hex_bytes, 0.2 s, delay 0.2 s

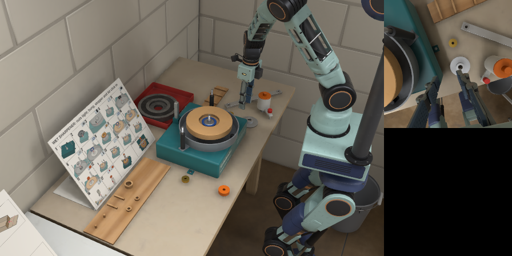R 226 1116 1497, -3 100 -4, 53 5 85, 45. Base. Camera 2032, 0 64 76, 100 -1 0

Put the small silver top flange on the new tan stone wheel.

7E684B9357F080A7A6AD4800800800
